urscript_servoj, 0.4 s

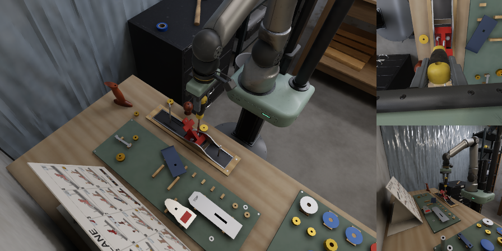R joints 14 1 8 121 0 57 -99, 410 -40 1028, 1 0 -100, 100 4 1, 31. Torso joints 482. Base. Camera 846 237 1639, -46 -34 -82, -62 78 3
servoj([0.2435, 0.0215, 0.1352, 2.1110, -0.0014, 0.9997, -1.7234])
rq_move(183)
set_torso([0.482])
set_base([0.000, 0.000, 0.0000])

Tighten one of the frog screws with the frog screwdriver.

servoj([0.2519, 0.0254, 0.1279, 2.1121, 0.0020, 0.9972, -1.7449])
rq_move(205)
